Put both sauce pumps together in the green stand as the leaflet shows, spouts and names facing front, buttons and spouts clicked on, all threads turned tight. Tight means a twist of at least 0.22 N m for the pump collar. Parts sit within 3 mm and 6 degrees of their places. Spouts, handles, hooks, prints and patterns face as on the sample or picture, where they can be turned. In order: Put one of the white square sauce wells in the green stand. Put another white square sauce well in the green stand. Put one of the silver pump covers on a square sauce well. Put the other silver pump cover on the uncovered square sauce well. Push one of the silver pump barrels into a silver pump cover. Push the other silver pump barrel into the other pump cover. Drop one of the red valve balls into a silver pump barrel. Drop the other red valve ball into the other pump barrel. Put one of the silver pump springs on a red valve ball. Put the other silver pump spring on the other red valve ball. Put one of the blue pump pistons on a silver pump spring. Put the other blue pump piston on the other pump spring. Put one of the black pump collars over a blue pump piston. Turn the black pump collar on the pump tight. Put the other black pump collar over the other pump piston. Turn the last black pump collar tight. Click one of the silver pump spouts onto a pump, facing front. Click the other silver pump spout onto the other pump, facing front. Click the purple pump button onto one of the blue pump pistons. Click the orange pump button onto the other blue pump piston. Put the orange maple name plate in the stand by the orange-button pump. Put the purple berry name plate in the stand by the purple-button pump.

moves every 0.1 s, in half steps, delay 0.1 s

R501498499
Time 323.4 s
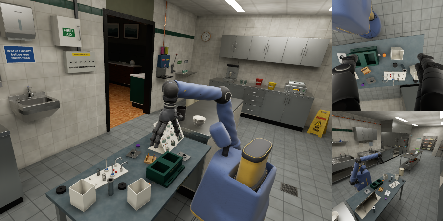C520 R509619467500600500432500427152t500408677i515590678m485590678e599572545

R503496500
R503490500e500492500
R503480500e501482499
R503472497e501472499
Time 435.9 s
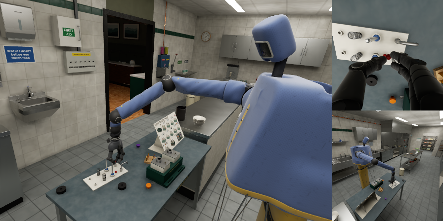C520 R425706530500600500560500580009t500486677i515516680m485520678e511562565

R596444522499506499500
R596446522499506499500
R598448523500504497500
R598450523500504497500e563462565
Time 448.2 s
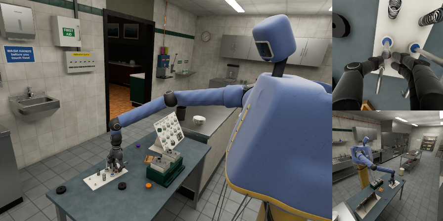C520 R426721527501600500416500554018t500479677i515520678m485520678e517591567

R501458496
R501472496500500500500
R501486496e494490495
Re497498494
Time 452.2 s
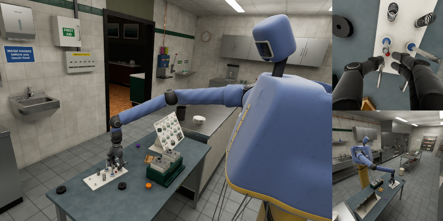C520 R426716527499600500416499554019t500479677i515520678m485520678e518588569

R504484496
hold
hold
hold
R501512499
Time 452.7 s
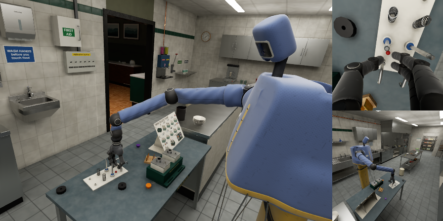C520 R426714527499600500416500554019t500479677i515520678m485520678e518587570

R500528497
R501538496e490522478
R501536496
R501528499
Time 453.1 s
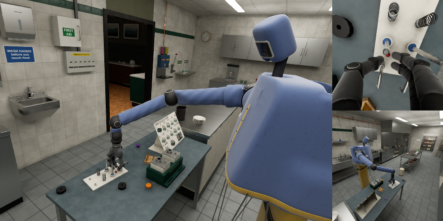C520 R426719527500600500416500554019t500479677i515520678m485520678e517589568

R503520500
hold
hold
hold
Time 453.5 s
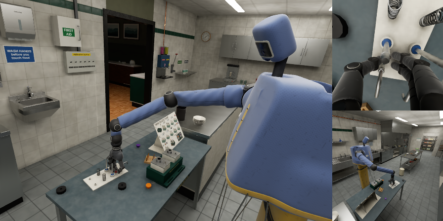C520 R426724527500600500416500554019t500479677i515520678m485520678e517592566

hold
Rt500505500i500496500m500495500
hold
Rt500505500i500496500m500495500
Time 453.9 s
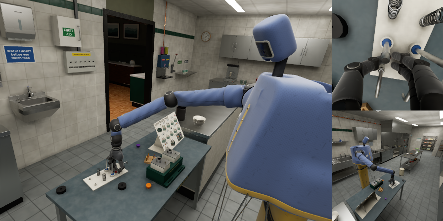C520 R426724527500600500416500554017t500480677i515519678m485519678e517592566

Rt500504500i500496500m500496500
Rt500503499i500498499m500498499
Rt500506497i500495498m500496498
Rt500509496i500493497m500494497
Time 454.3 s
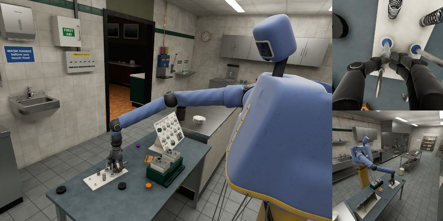C520 R426724527500600500416500554008t500484677i515515678m485514678e517592566

Rm500495498
hold
Rt500506498i500492497
hold
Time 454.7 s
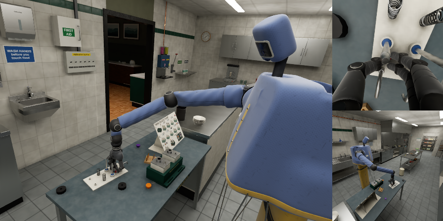C520 R426724527500600500416500554002t500487675i515515678m485508675e517592567

hold
R501482499
R504462498
R508436500500498500500
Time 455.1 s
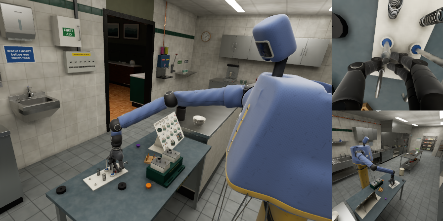C520 R426723527500600500416500554002t500487675i515515678m485508675e517591567

R518416498501496499500e507454525
R535406497501490499500e515444537
R556408497501482499500e525444550
R579424499499476499500
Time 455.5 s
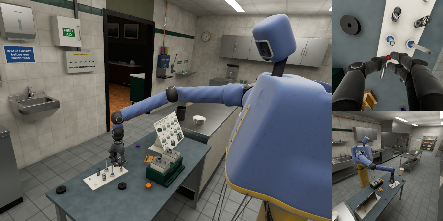C520 R430708527499600500414499551002t500487675i515515678m485508675e520582574

R595438499500472497500
R605456500500470497500
R609464499500468497500e557476559
R612472498500466497500e555476555
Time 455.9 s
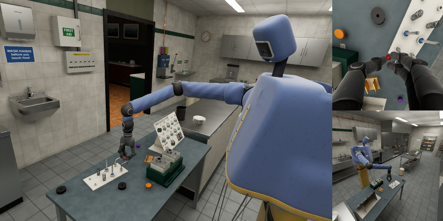C520 R448694528499600501406499534002t500487675i515515678m485508675e531574588

R610470497500466497500e548456548
R610472497500468497500e546448544
R612468498500468497500e552454544
R612468498498466496500e558472544
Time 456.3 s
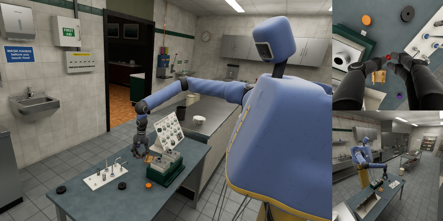C520 R471689528499600501401499510002t500487675i515515678m485508675e542565599

R612474498498466496500e559482542
R605476500500468497500
R595484499500472497500
R564502498500482497500
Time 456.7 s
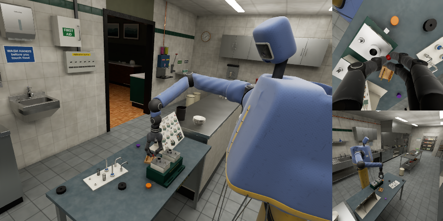C520 R496683528499600501401499484002t500487675i515515678m485508675e557559610

R531522496500492497500
R510518495
hold
R503498497
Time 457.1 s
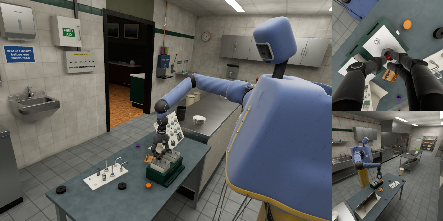C520 R502686528500600500402500478002t500487675i515515678m485508675e558562611

Ri500491497m500499500
R503498497
R501504499
R501510499
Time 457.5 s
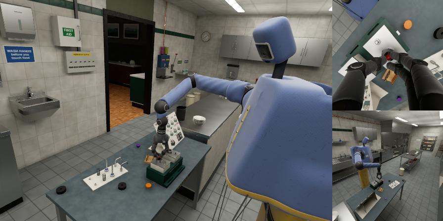C520 R503686528500600500402500478002t500487675i515515678m485507675e559562611

hold
hold
hold
hold
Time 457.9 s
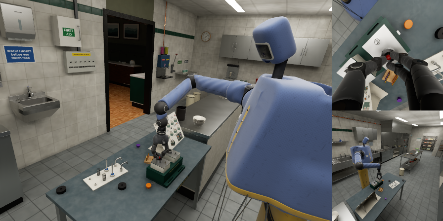C520 R503687528500600500402500478002t500487675i515515678m485507675e559563611

Rt500503499i500495498
Rt500501500i500499500
Rt500499500i500502500m500502500
Rt500497500i500503500m500503500
Rt500496499i500503499m500505500
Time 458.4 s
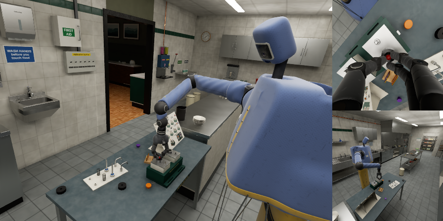C520 R503687528500600500402500478004t500486676i515517678m485507675e559563611

Rt500494500i500505500m500508501
Rt500494501i500503500m500509502
Rm500508502
Rt500497501
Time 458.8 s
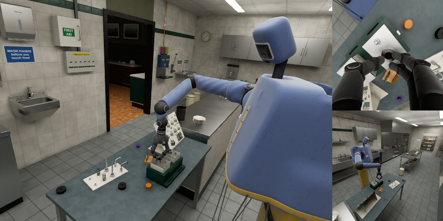C520 R503687528500600500402500478016t500480676i515521678m485515676e559563611

Rm500503501
Rm500502501
hold
hold
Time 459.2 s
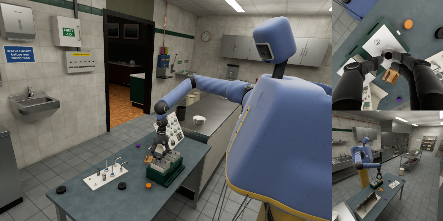C520 R503687528500600500402500478021t500477677i515521678m485520678e559563611

R500478497t500495500i500505500m500505500
R494458497e504472504
R464452495
R431460489e455448470
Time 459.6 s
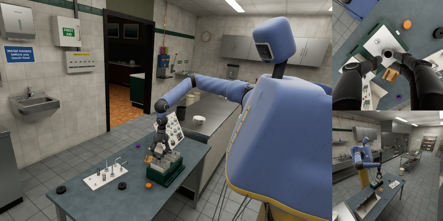C520 R502683528500600500402500478028t500474677i515525678m485524678e559560611

R406480485e440458462
R390496484e434486454
R390508484e437506454
R392512486e438510452
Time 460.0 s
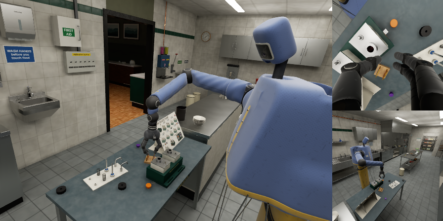C520 R484679526501600500402501478031t500472677i515526678m485525678e547552603

R390506487500500503500e442512453
R392506486e439512445
R393512484e437514441
R390508484e439514439
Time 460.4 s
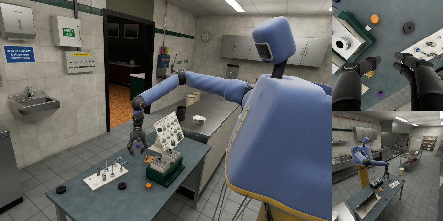C520 R461682524501600500402501478031t500472677i515526678m485526678e533554592

R389506486
R392512486
R392508486e438514423
R392510486
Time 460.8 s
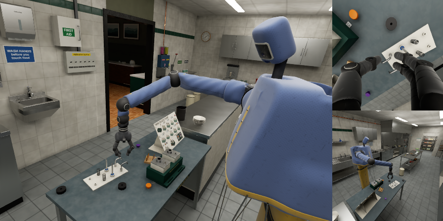C520 R437684521501600500402501478031t500472677i515526678m485526678e520557578

R392508486
R392514486
R399528487
R409548488e447550382
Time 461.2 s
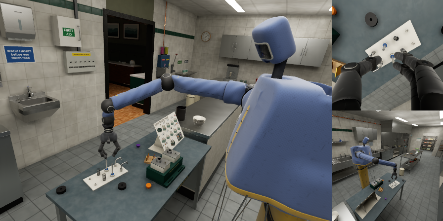C520 R413686519501600499402501478031t500472677i515526678m485526678e507561558

R433570491e459568393
R457578494e476580413
R484572497e487574443
R499550499
